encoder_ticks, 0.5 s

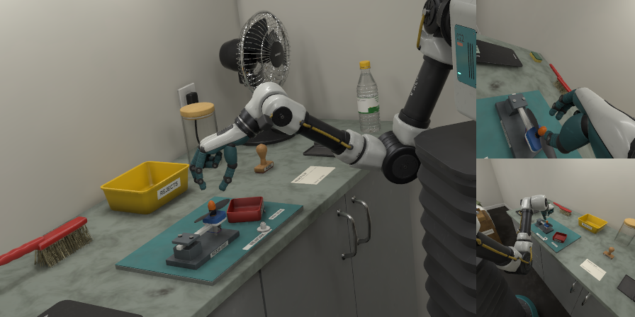R joints 16 11 112 5 -75 11, 541 -290 149, 27 1 -96, 96 -13 27, 28, tips 15 25 124, 24 68 126, 6 68 125, -10 40 66, -21 39 60. Torso joints 456. Base. Camera 709 1344 742, -13 -94 -31, -97 18 -14
2227,2175,3319,2105,1194,2176,28,15,25,124,24,68,126,6,68,125,-10,40,66,-21,39,60,456,0,0,2048

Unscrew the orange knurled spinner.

2361,2096,3154,1953,1028,2251,22,15,28,124,24,66,125,7,66,125,-10,40,66,-21,40,60,456,0,0,2048
